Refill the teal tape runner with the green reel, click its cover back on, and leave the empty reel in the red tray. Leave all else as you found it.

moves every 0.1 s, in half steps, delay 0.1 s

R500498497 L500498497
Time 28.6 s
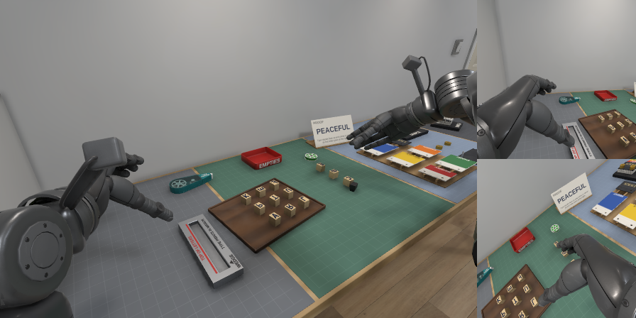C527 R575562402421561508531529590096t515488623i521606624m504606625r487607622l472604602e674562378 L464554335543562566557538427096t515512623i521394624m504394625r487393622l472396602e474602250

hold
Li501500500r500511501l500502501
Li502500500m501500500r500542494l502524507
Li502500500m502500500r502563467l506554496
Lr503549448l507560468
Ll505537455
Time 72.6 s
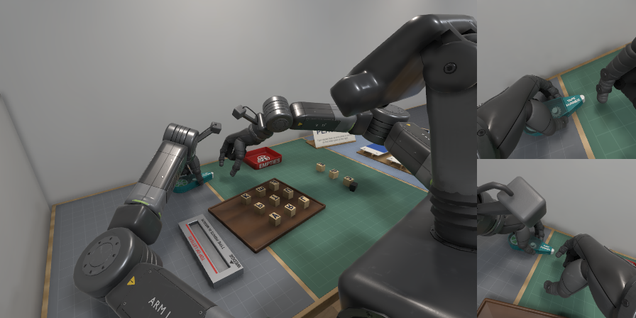C527 R491589417463591479449500586035t515512624i515581625m506544574r490540566l478539559e600556414 L466600421523596518554502416034t518478624i523429625m506427625r490457556l478459551e455578317

Lt501500500i500499500m500499500
Lt501501500i500498500
Lt500501500i500498500m500498500
Lt500501500i500497500m500497501
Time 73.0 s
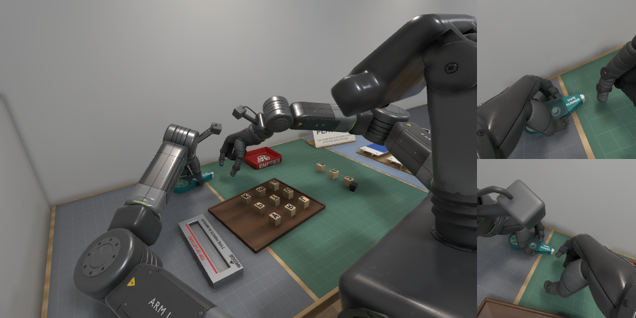C527 R491589417463591479449500586035t515512624i515581625m506544574r490540566l478539559e600556414 L466601421523596518554503416038t518480624i524428625m506427624r490457556l478459551e455579317

Lt499506500i500494500m500493501r500501501l500501501
Lt498506500i500496500m500491501r500500503l501503503
Lt498504500i500497500m500490501r500501504l500501504
Lt498500500m500492501r500501503l500501503
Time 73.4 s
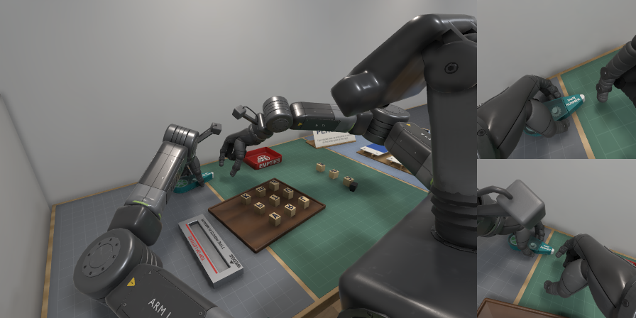C527 R491589417463591479449500586035t515512624i515581625m506544574r490540566l478539559e600556414 L466601421523596518554503416047t517485624i524423625m507423624r490457558l478460552e455579317

L500500497m499493501r500503504l501500505
L497496497499500499500r500502504
L495492494499500496500m499496501r500501505l501500504
L492490494m500497501r500500502
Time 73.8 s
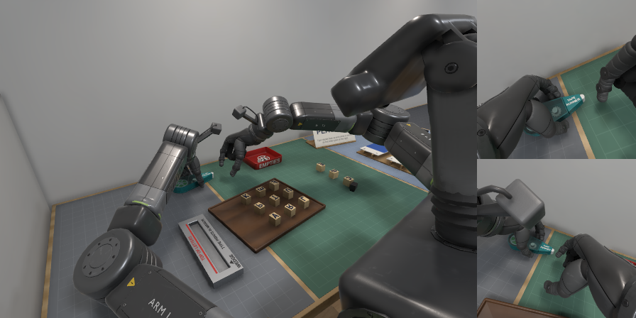C527 R491589417463591479449500586035t515512624i515581625m506544574r490540566l478539559e600556414 L466600421523596518554502416051t515486624i524422625m506417625r490460563l479461558e455579317

L492488494499500496500m500501501r500500502l500500501
Lm501505500
Lm500507499
hold
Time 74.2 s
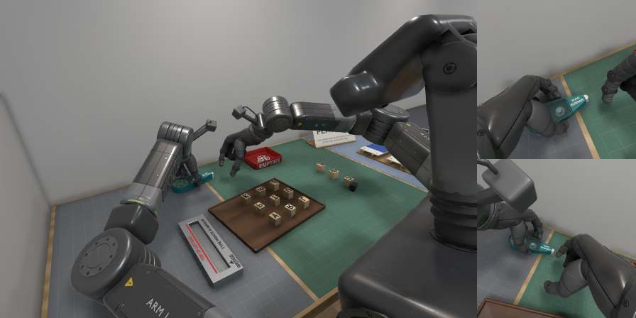C527 R491589417463591479449500586035t515512624i515581625m506544574r490540566l478539559e600556414 L465599420526595517554500416051t515485624i524422625m506416626r490460566l479461560e455578316

Lm500502500
hold
hold
hold
L501496499
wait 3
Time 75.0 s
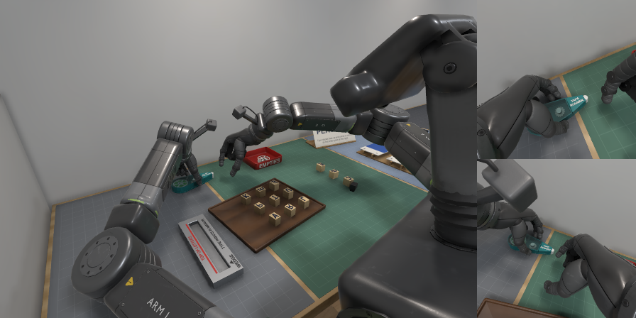C527 R491589417463591479449500586035t515512624i515581625m506544574r490540566l478539559e600556414 L465599420526595517554500416049t515485624i524422625m506421625r490460566l479461560e455578316

L502498496500498500500
L503498494500496500500t500497500i500502500m500503500
Lt500492500i500508500m500509500
Lt500499500i500501501m500502500
Lt500492499i500503500m500504499r500500499l500500499
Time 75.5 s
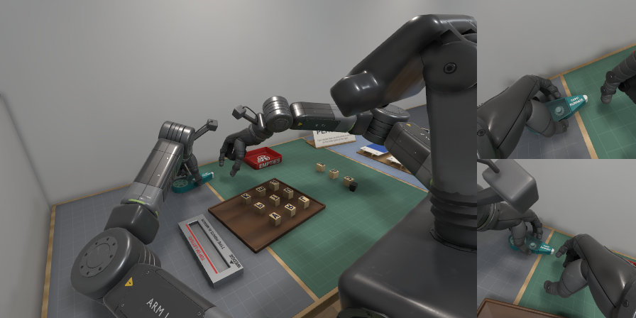C527 R491589417463591479449500586035t515512624i515581625m506544574r490540566l478539559e600556414 L465599420526595517556500417043t515482624i524425625m506424626r490460566l479461560e455578316

Lt501480496i499507499m500508497r500500497l501500497
Lt502470491i499514496m499514495
L501498499i499513497m499515495r500500497l501499497
L501502499t502470491i499515497m499518495r500500497l501500497
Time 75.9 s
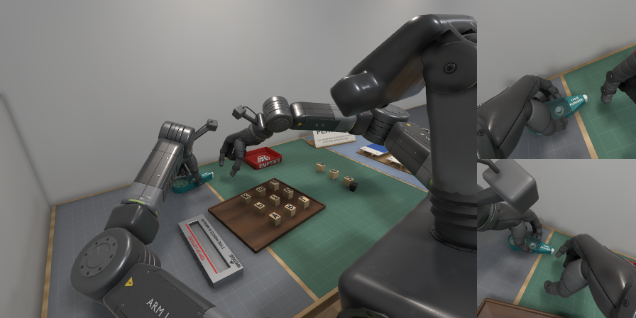C527 R491589417463591479449500586035t515512624i515581625m506544574r490540566l478539559e600556414 L465599420526595517556500417037t516478624i523427625m506425625r490460564l479461557e455578316

L501508499t502471491l500500498
L500512497m500517495r500500497l500500498
L500516497500500500500l500500498
L500520497r500499497l500499498
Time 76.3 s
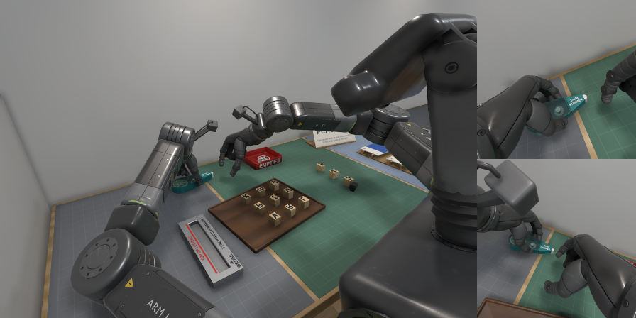C527 R491588417463591479449499586035t515512624i515581625m506544574r490540566l478539559e600556414 L465599420526595518556501417036t516478624i524428625m506426625r490460560l479461554e455578316

L500526497
L501530499
L501534499t502470490m499516495r500499499l500499499
L501540499
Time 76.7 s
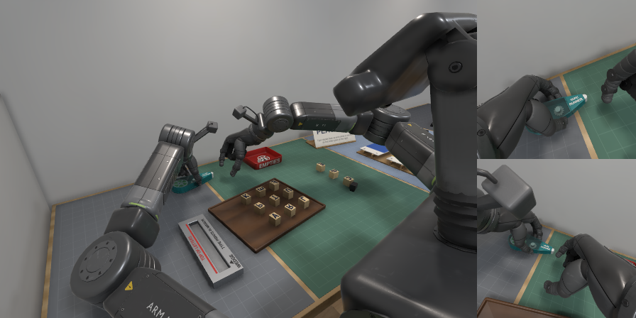C527 R491589417463591479449499586035t515512624i515581625m506544574r490540566l478539559e600556414 L465600420526595519556502417036t517478624i524428625m507426625r490459558l479460553e455579316

L501542499
L501542499t501470491r500499499l500499499
hold
L501542499
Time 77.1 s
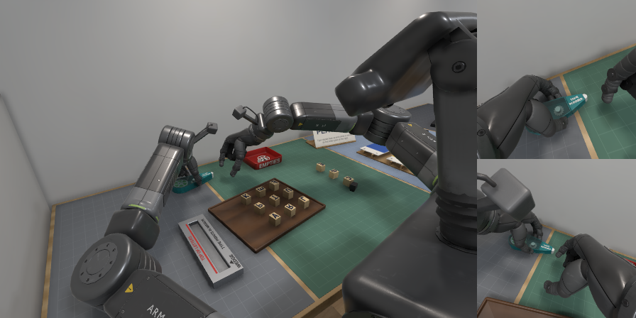C527 R491589417463591479449500586035t515512624i515581625m506544574r490540566l478539559e600557414 L465600420526595520555503417036t517478624i524428625m507426624r490458557l478458551e455580316

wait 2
L501532499e500504497
L503522497
L503512497
L503502497
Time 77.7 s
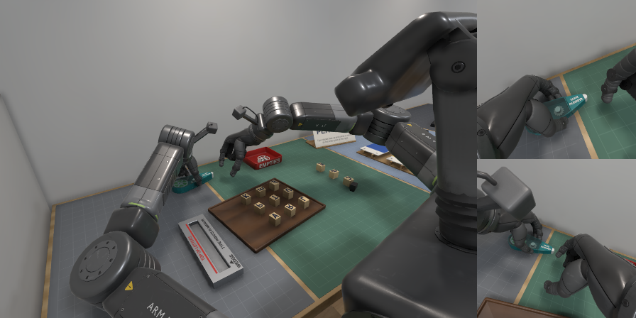C527 R491589417463591479449500586035t515512624i515581625m506544574r490540566l478539559e600557414 L465600420526595519555502417036t517479624i524428625m506427624r490458556l478458551e454579316

L503496497
L502490496
L502486496
L502482496
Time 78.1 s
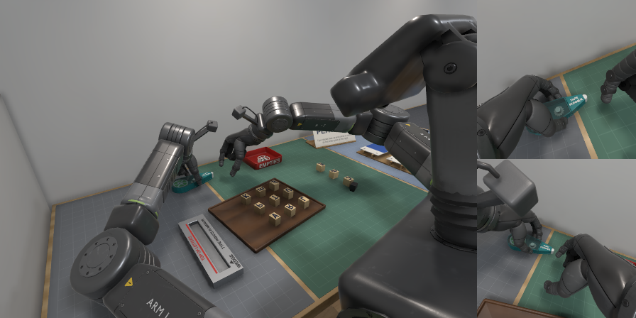C527 R491589417463591479449500586035t515512624i515581625m506544574r490540566l478539559e600556414 L465599420526595517556500417036t516479624i524428625m506426625r490458556l478458551e455578316

hold
L501494499
hold
hold
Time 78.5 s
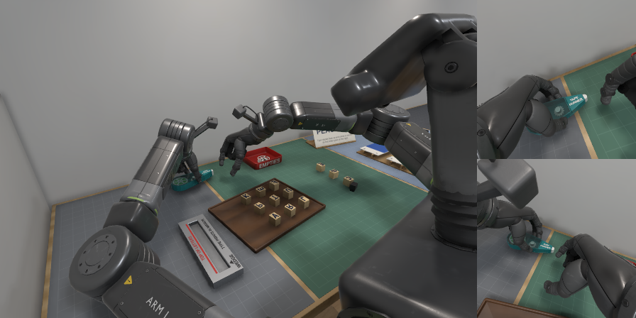C527 R491588417463591479449499586035t515512624i515581625m506544574r490540566l478539559e600556414 L465597420526595518556500417036t516479624i524428625m506426625r490458556l478458551e455577316

hold
L500502497
L500506497
L500510497
L501508499
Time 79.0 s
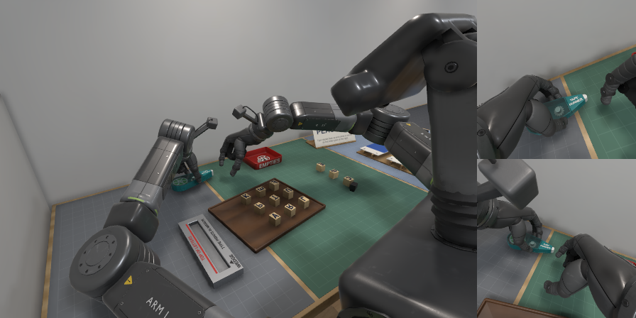C527 R491588417463591479449500586035t515512624i515581625m506544574r490540566l478539559e600556414 L465598420526595518556500417036t516479624i524428625m506426625r490458556l478458551e455577316

L501508499
L501506499t502477494i498511497m500512496r500499499
Lt500492499i499504499m500504499r500499500
L500500497t500501500i500499500m500499500r500501500
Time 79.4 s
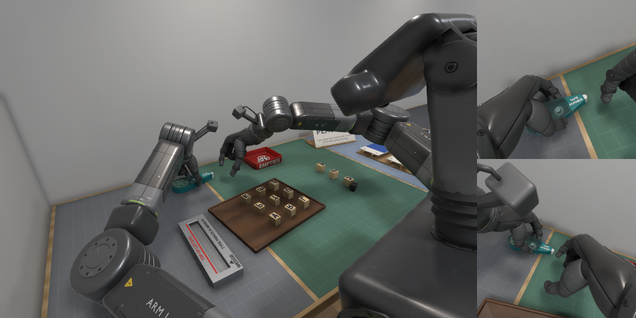C527 R491588417463591479449500586035t515512624i515581625m506544574r490540566l478539559e600556414 L465599420526595518556501417037t516479624i524428625m506426625r490458556l478458551e455578316

Lt500501500r500501500
L500498497t500501500i500498500m500498500
L500496497t500501500i500498500m500498500
L501492499t500506500i500494500m500494500r500500502l500501501
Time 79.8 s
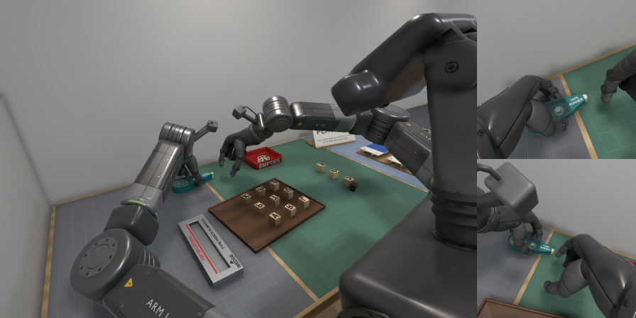C527 R491589417463591479449500586035t515512624i515581625m506544574r490540566l478539559e600556414 L465599420526595518556500417042t516481624i524426625m506424625r490458556l478458551e455578316

L501480499t499509500i500492500m500492500r500500504
L501468499t499506500i500494500m500495500r499499505l501502505
L502460496m500499500r500501505l501501503
L503456492r500500504l501501505
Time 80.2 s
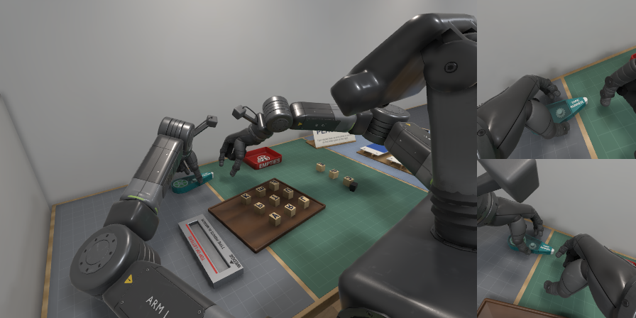C527 R491589417463591479449500586035t515512624i515581625m506544574r490540566l478539559e600556414 L465595420526595518556500417056t516489624i524418625m506417625r490458561l478460554e455576316

L506442486l500501504
L509432481r500500502l500501504
L509424478l500500502e499458499
L509426478t500502500i500497500m500497500r500501501e500458497
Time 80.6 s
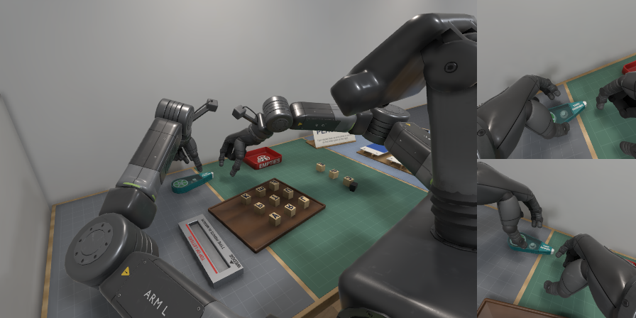C527 R491589417463591479449500586035t515512624i515581625m506544574r490540566l478539559e600556414 L466583417526595518556500417056t515489624i524418625m506417625r490459564l478461559e455571317

L508442482t500508500i500491500m500492500r500501501
L506460486t500511500i500488500m500489500
L503480492
Lr500500501
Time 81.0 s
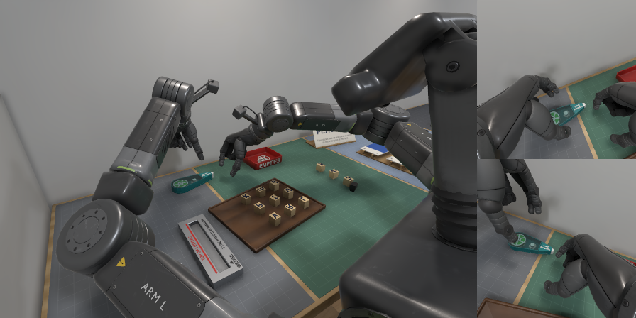C527 R491589417463591479449500586035t515512624i515581625m506544574r490540566l478539559e600556414 L468573414526595518556500417075t515498624i524408625m507408625r490460565l478461559e455564316

hold
hold
hold
hold
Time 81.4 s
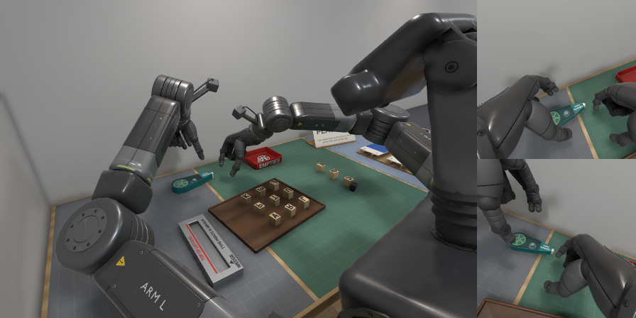C527 R491589417463591479449500586035t515512624i515581625m506544574r490540566l478539559e600556414 L468572414526595518556500417079t515500624i524406625m507406625r490460566l478461559e455564316

hold
hold
hold
hold
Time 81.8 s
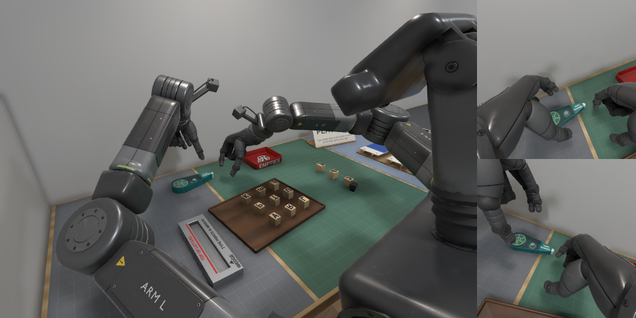C527 R491589417463591479449500586035t515512624i515581625m506544574r490540566l478539559e600556414 L468573414526595518556500417079t515500624i524406625m507406625r490460566l478461559e455564316

done
